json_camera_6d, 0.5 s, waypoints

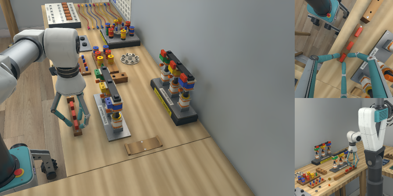R -236 81 787, -8 75 65, 93 -19 33, 30, tips 0 -22 199, 18 10 199, -18 10 199. Base. Camera 630, 8 -76 -65
{"arm": {"position": [-0.236, 0.081, 0.787], "rotation": [-0.369, -0.628, 0.685, 0.926, -0.188, 0.327], "gripper": 0.030, "thumb": [0.000, -0.022, 0.199], "index": [0.018, 0.010, 0.199], "middle": [-0.018, 0.010, 0.199]}, "base": [0.000, 0.000, 0.000]}

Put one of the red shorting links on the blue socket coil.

{"arm": {"position": [-0.236, 0.082, 0.787], "rotation": [-0.369, -0.629, 0.685, 0.926, -0.188, 0.326], "gripper": 0.017, "thumb": [0.000, -0.014, 0.199], "index": [0.012, 0.007, 0.199], "middle": [-0.012, 0.007, 0.199]}, "base": [0.000, 0.000, 0.000]}
